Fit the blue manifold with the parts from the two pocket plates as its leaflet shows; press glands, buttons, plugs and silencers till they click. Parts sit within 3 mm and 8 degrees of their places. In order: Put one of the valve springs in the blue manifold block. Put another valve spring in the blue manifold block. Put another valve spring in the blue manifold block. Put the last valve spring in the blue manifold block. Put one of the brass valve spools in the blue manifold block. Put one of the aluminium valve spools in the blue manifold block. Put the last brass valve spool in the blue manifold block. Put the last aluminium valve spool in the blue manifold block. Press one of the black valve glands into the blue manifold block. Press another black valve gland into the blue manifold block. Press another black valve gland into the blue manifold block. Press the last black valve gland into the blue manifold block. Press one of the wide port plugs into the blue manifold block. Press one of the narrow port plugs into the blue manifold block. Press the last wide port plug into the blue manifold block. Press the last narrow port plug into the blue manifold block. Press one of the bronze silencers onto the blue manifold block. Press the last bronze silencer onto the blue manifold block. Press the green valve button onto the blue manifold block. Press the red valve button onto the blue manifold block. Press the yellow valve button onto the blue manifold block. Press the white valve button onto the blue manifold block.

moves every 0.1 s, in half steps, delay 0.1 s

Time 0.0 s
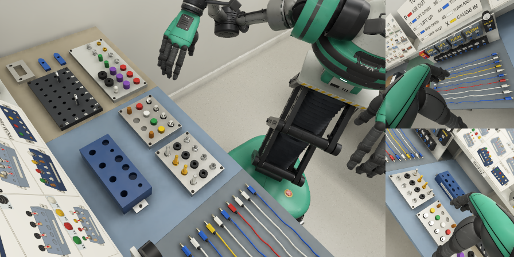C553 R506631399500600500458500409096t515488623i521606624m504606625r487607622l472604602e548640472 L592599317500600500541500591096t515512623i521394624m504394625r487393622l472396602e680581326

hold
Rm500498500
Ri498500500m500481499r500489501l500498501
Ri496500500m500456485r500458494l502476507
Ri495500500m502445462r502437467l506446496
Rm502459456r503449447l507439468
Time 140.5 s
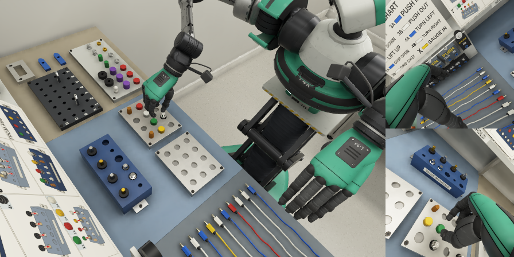C553 R494667384499600499426499433010t515529624i515564625m506543574r490540566l479539559e516615488 L566612300501600500574500568096t515512623i521394624m504394625r487393622l472396602e654604292

R508550516
R502536504
R500520500
R500508500
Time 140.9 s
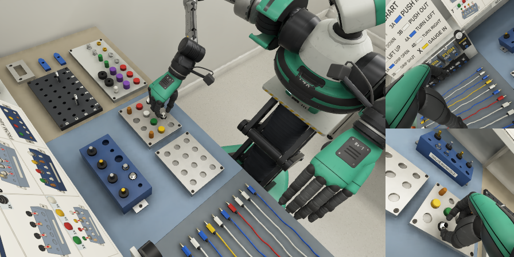C553 R495675387499600500426499433010t515529624i515564625m506543574r490540566l479539559e517616489 L566612300501600500574500568096t515512623i521394624m504394625r487393622l472396602e654604292

hold
hold
hold
Rt500505500i500495500
hold
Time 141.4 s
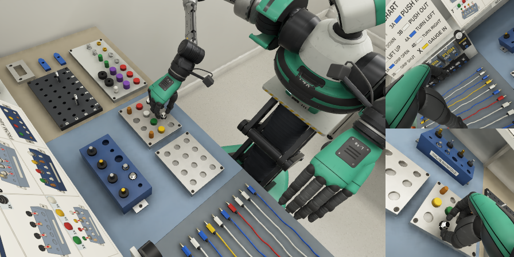C553 R495676387499600500426500433010t515529624i515564625m506543574r490540566l479539559e517616489 L566612300501600500574500568096t515512623i521394624m504394625r487393622l472396602e654604292

Rt500505500i500495500
Rt500505500i501495500
Rt500505500i501495500
Rt500502499i500498499
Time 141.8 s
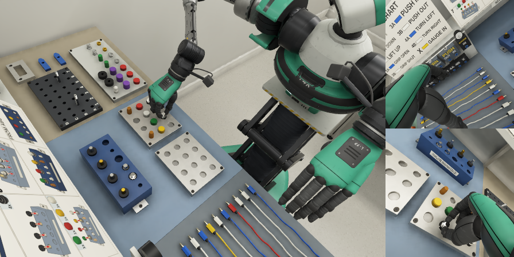C553 R495676387499600500426500433002t515535625i516559626m506543574r490540566l479539559e517616489 L566612300501600500574500568096t515512623i521394624m504394625r487393622l472396602e654604292

Rt501506498i501494498m500500498r500501498l500500499
Ri501493497m500500497r500500497l500500497
Rt500508498i501492498m500500497
Ri501493498m500500497r500500497l501500497
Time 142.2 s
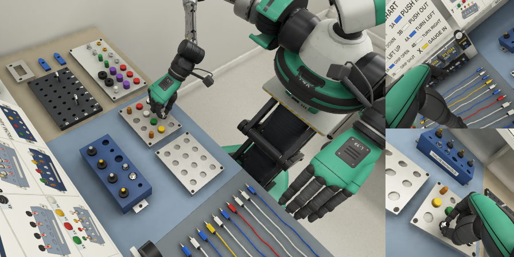C553 R495676387499600500426500433001t515535625i516558625m506544572r491540564l479539558e517616489 L566612300501600500574500568096t515512623i521394624m504394625r487393622l472396602e654604292

Rm500500497r500500497l501501498
Rt501507498m500500497l501501498
Rm500500497r499501498l500501498
R500496500
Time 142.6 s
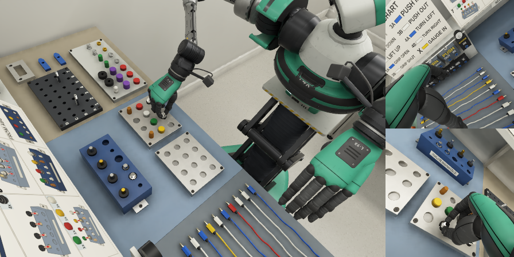C553 R495676387499600500426500433000t515535625i516558626m506544568r490540561l479540554e517616489 L566612300501600500574500568096t515512623i521394624m504394625r487393622l472396602e654604292

R500490500m500500497r500501498
R500476500
R499456498
R488444481r499501499l500501499
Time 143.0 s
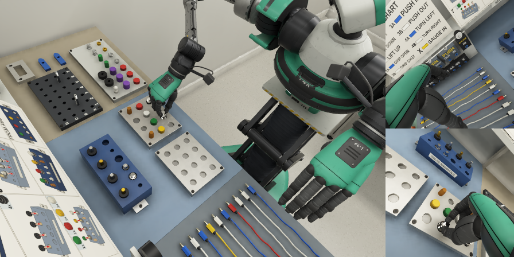C553 R495671387499600500426499433000t515536625i516558626m507544566r491541559l479540554e517615489 L566612300501600500574500568096t515512623i521394624m504394625r487393622l472396602e654604292

R472440456
R457454430e459492429
R447472411e455492413
R442488402
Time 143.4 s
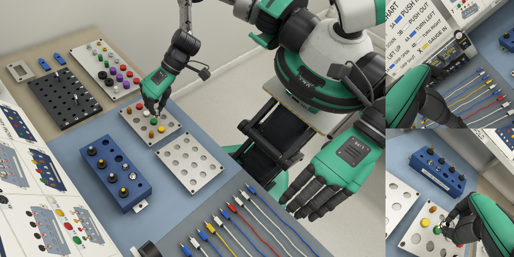C553 R487662374500600500426500433000t515536625i516558626m507544566r490541558l478541553e510614477 L566612300501600500574500568096t515512623i521394624m504394625r487393622l472396602e654604292

R442496402
R442500402
R439500401
R444502405e489498402
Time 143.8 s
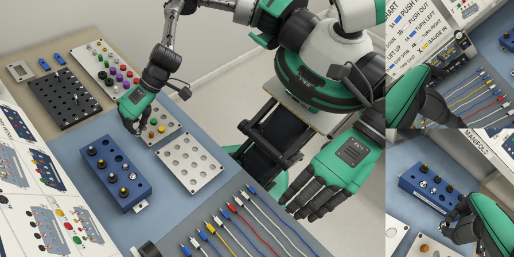C553 R475661354500600501426501433000t515536625i516558626m507544566r490541558l478541553e504615455 L566612300501600500574500568096t515512623i521394624m504394625r487393622l472396602e654604292

R450506418
R464510440
R480518465
R491518487
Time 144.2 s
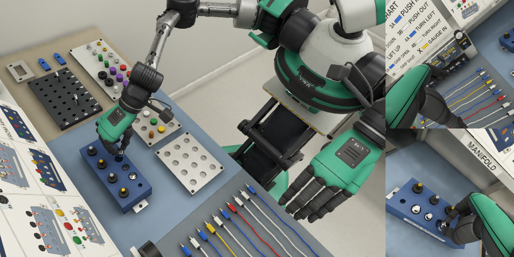C553 R467663341500600501426501433000t515536625i516558626m507544566r490541558l478541553e504615441 L566612300501600500574500568096t515512623i521394624m504394625r487393622l472396602e654604292

hold
hold
hold
hold
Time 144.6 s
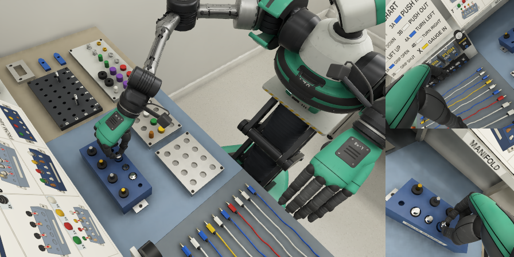C553 R467665340499600500426500433000t515536625i516558626m507544566r490541558l478541553e504616441 L566612300501600500574500568096t515512623i521394624m504394625r487393622l472396602e654604292

hold
R501502502498500501500
R501504502496500502500
R500508500
R500510500
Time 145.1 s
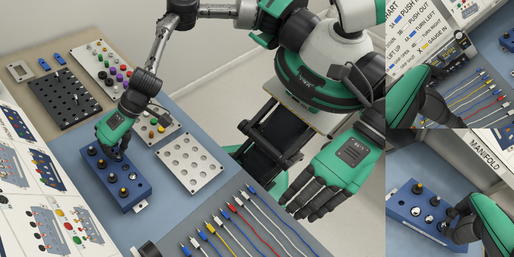C553 R467666340499600499426498433000t515536625i516558626m507544566r490541558l478541553e504616441 L566612300501600500574500568096t515512623i521394624m504394625r487393622l472396602e654604292

R500512500
R500512500
R500512500
R501510502
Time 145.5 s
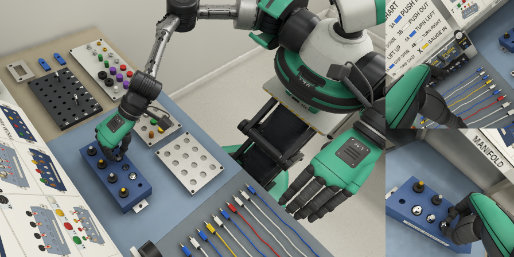C553 R467668340499600499426498433000t515536625i516558626m507544566r490541558l478541553e504617441 L566612300501600500574500568096t515512623i521394624m504394625r487393622l472396602e654604292

hold
hold
hold
Rt501505499i500496499
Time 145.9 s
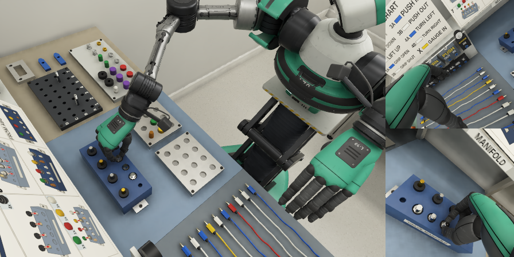C553 R467669341499600499426498433000t515535625i516558626m507544566r490541558l478541553e504618441 L566612300501600500574500568096t515512623i521394624m504394625r487393622l472396602e654604292

Rt500501500i500499500
Rt500499500i500501500
Rt500498500i500501500
Rt500498500i500502500
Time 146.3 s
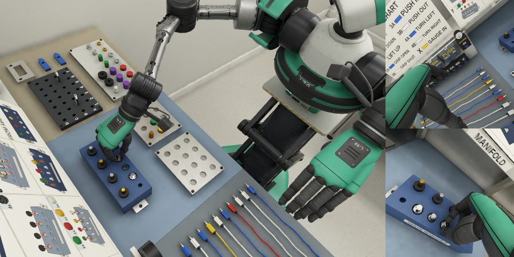C553 R467669341499600499426498433003t515534625i516559626m507544565r490541558l478541553e504618441 L566612300501600500574500568096t515512623i521394624m504394625r487393622l472396602e654604292

Rt500497500i500502500
Rt500496500i500503500
Rt500496500
hold
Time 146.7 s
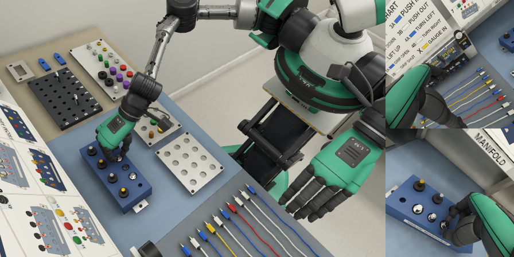C553 R467669341499600499426498433008t515531625i516562626m507544565r490541558l478541553e504618441 L566612300501600500574500568096t515512623i521394624m504394625r487393622l472396602e654604292

hold
R500498500
R500490500502500499500
R500484500m500500501
R499482498502500499500t500501500m500501503r500500502l500499502
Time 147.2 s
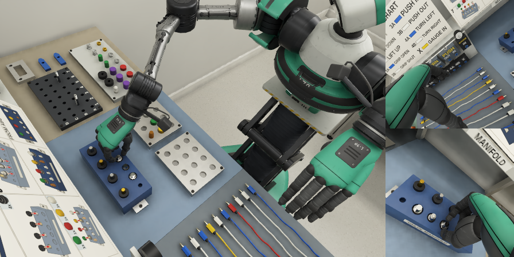C553 R467668341499600499426499433009t515529625i516563626m507544565r490541558l478541553e504617441 L566612300501600500574500568096t515512623i521394624m504394625r487393622l472396602e654604292

R499486498m500500504l500500503
R502490499t500502500m500500504r501497504l501498505
Rm500501503r500498504
Rm500500502l501499503
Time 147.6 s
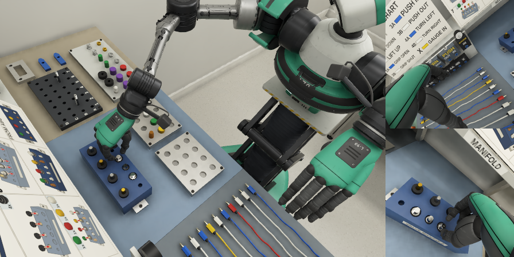C553 R467666340499600500426499433008t515531625i516563626m507544570r490540562l479540557e504616441 L566612300501600500574500568096t515512623i521394624m504394625r487393622l472396602e654604292

Rm500500502r500500502l500500502
Rt500505500i500494500m500499504r500501503
Rt500506500i500493500
R498498501t500506499i501492499
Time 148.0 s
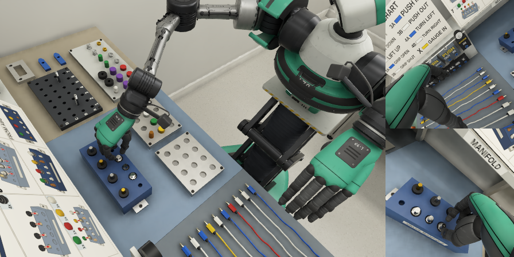C553 R467666340499600500426499433002t515535625i516559626m507543574r490540566l479539559e504616441 L566612300501600500574500568096t515512623i521394624m504394625r487393622l472396602e654604292

Rt500506499i501492499
Rt500505500
R500502500
Rt500504500
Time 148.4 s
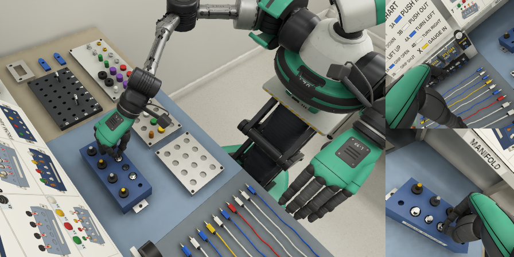C553 R467665340499600500426499433000t515540625i516552626m507543575r490540566l479539559e504616441 L566612300501600500574500568096t515512623i521394624m504394625r487393622l472396602e654604292

R503504501t500504499i501495499m500500499r500500499
R501508502t500507497i501491497m500500497r500500497l500500498
R500514500t500504498i501493498
R500518500i500496499m500500497r500500497l501500497
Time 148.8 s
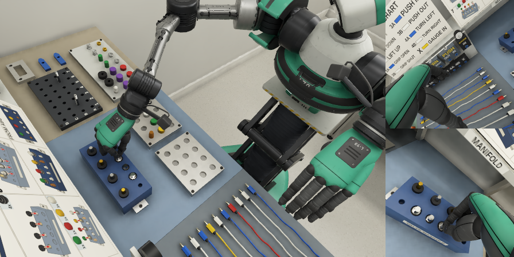C553 R467667340499600500426499433000t515539625i517550625m507544572r490540564l478539558e504617441 L566612300501600500574500568096t515512623i521394624m504394625r487393622l472396602e654604292

R502524499t500506499r500501499l501500499
R501530502502500499500t501513497i501491497m500500498r500501498l500500499
Rt501512497m500500497r500501498l500501498
Rt501506498i500497499
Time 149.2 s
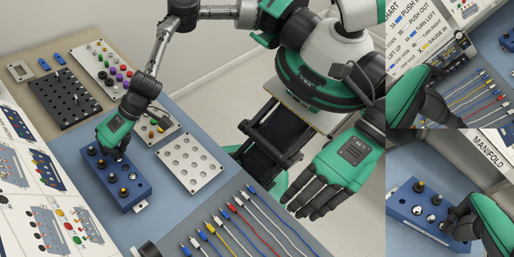C553 R467668340499600499426498433000t514540625i517550625m507544569r490541562l478540556e504618441 L567611300500600500574500568096t515512623i521394624m504394625r487393622l472396602e654604292

Rt501504499i500499500m500500501r500500501l501500500
Ri500498500m500500503r500500502l500499502
R498526501t501505498l500500502
R498518501t501501499i500502500m500500502r500500502l500500502
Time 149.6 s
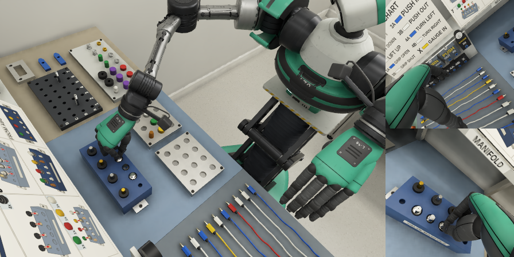C553 R467668340499600499426498433000t514540625i517550625m507544571r490541563l479540557e504618441 L567612300500600500574500568096t515512623i521394624m504394625r487393622l472396602e654604292

R498510501t501494500i499510501m500500503r500500502l500500502e499494498
R500504500t501490500i498514500r500500502l500499502
R501496502t501490500i498517500r500500502
R502486508i498518499
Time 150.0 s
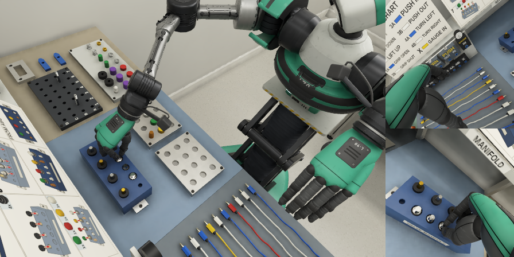C553 R467667340499600500426500433005t515531625i516558625m507544574r490541565l478539559e504616441 L566612300501600500574500568096t515512623i521394624m504394625r487393622l472396602e654604292

R504476521t500498500r500499501
R512478548i500501500
R516486575i500497501
R521494593
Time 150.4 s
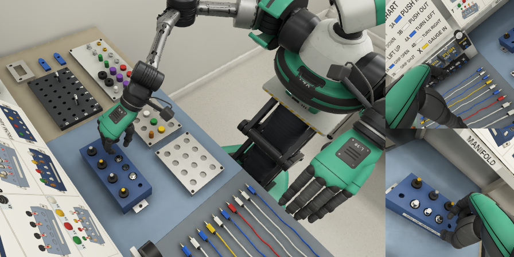C553 R469664349499600500426499433011t515529625i515567625m507544574r490540566l478539559e504615450 L566612300501600500574500568096t515512623i521394624m504394625r487393622l472396602e654604292

R524498602
R526502606
R526502606
R525500604
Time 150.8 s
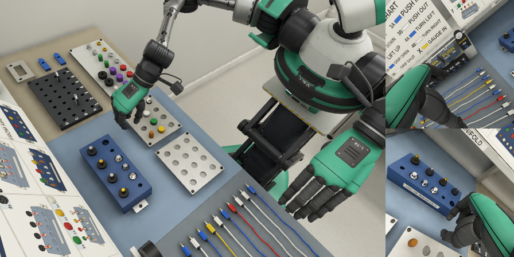C553 R474664370499600500426499433010t515529625i515565626m507544574r490540566l478539559e508615472 L566612300501600500574500568096t515512623i521394624m504394625r487393622l472396602e654604292

R525500604
R526504606
R525510604
R523524592
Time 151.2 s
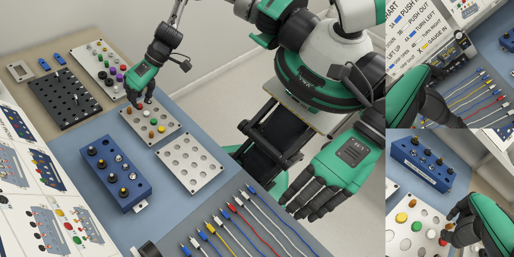C553 R479664392499600500426499433010t515529625i515565626m507544574r490540566l478539559e519614491 L566612300501600500574500568096t515512623i521394624m504394625r487393622l472396602e654604292

R518540574
R511548544
R506548520
R502536504
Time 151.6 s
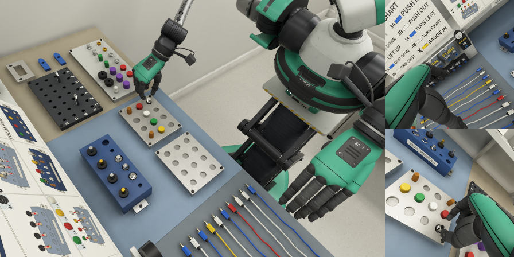C553 R482673402499600500426499433010t515529625i515565626m507544574r490540566l478539559e526613499 L566612300501600500574500568096t515512623i521394624m504394625r487393622l472396602e654604292

R500524500
R500510500
hold
hold
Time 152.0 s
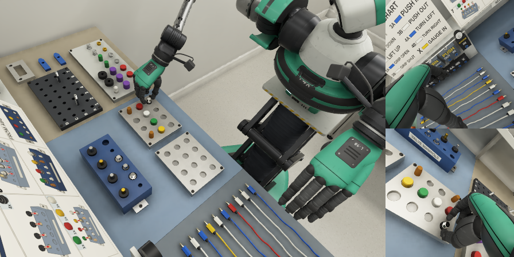C553 R482676403499600500426500433010t515529625i515565626m507544574r490540566l478539559e526613499 L566612300501600500574500568096t515512623i521394624m504394625r487393622l472396602e654604292

hold
Rt500504500i501495500
Rt500505500i501494500
Rt500505500i501494500
Rt500505500i500494500
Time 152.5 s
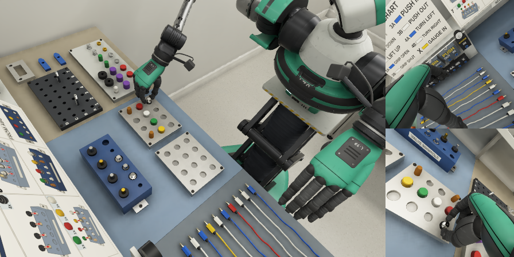C553 R482676403499600500426500433004t515533625i516560626m507544574r490540566l478539559e526613499 L566612300501600500574500568096t515512623i521394624m504394625r487393622l472396602e654604292

Rt500505500i500494500
Rt500502499i500497499
Rt500506497i501493497m500500499r500501498l501500499
Rt500507497m500500497r500500497l501501497
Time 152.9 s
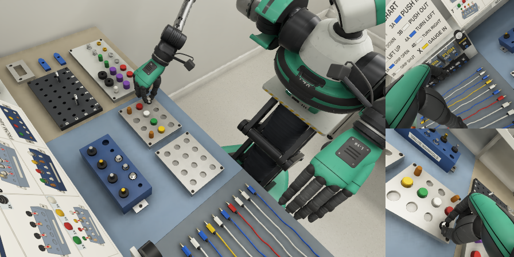C553 R482676402499600500426500433002t515534625i516558626m507544574r490540566l478539559e526613499 L566612300501600500574500568096t515512623i521394624m504394625r487393622l472396602e654604292

Rt500509498i501492498
Rt501508498m500500497r500500497l501500497
Rm500500497r500500497l500500498
Rm500500497l500500498
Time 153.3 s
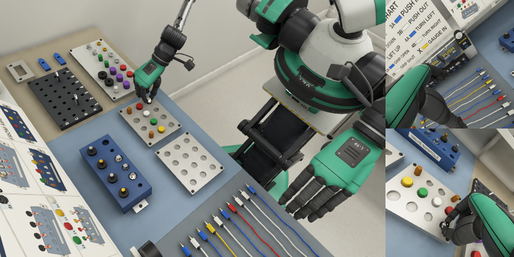C553 R482676403499600500426500433000t515535624i516557626m507544570r490540562l479539556e526613499 L566612300501600500574500568096t515512623i521394624m504394625r487393622l472396602e654604292

Rm500500497r500501497l500501498
R500498500t501505499i501494498m500500497
R500492500m500500499r499501499l500501500
R500480500l500500501
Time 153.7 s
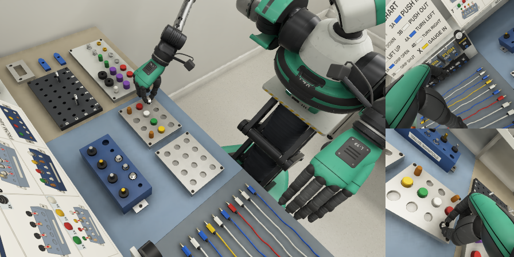C553 R482676402499600500426500433001t515535625i516557626m507544567r491541559l479540553e526613499 L566612300501600500574500568096t515512623i521394624m504394625r487393622l472396602e654604292

R499462498i501495498m500500501r500500501
R493446486
R480440461
R465448433
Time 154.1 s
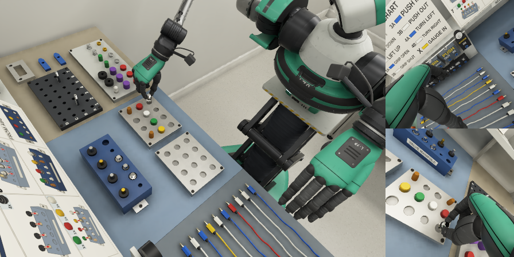C553 R480667401499600500426499433001t515534625i516557626m507544568r490541560l479540554e524613497 L566612300501600500574500568096t515512623i521394624m504394625r487393622l472396602e654604292

R452468412e435504419
R446486400e436500407
R445494398
R446498397
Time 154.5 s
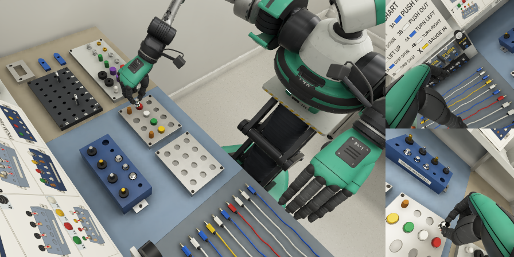C553 R471662382500600500426500433001t515535625i516557626m507544568r490541560l479540554e511614478 L566612300501600500574500568096t515512623i521394624m504394625r487393622l472396602e654605291

R446498397
R448502401t501507498i501494498
R453504410t501508498i501493498
R460508428m500500499r499501499l500500499
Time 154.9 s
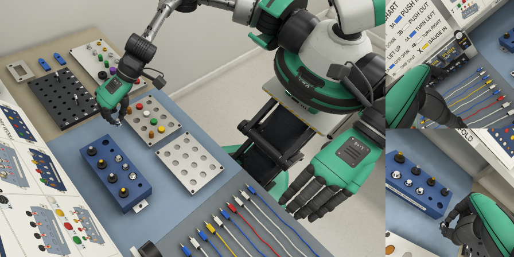C553 R460662362500600501426501433001t515535625i516557626m507544568r490541560l479540554e504615456 L566612300501600500574500568096t515512623i521394624m504394625r487393622l472396602e654605292

R475516457m500500498r499501498
R488520481i501492498
R495514496t501506498i501493498
Rt501505498i501494498
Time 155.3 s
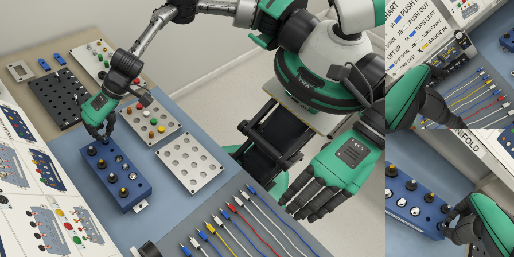C553 R455665353500600501426500433000t515535625i516557626m507544566r490542559l478540553e504616449 L566612300501600500574500568096t515512623i521394624m504394625r487393622l472396602e654605292

Rm500500501r500500501
Rl501500501
Rt500506499m500500502
R501500502499500503500
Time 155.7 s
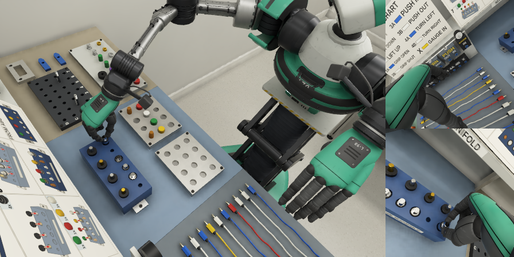C553 R455665353499600500426500433001t515535624i516557626m507544567r490542560l479540554e504616450 L566612300501600500574500568096t515512623i521394624m504394625r487393622l472396602e654605292

R501502502497500504500
R501508502
R500512500
R500512500
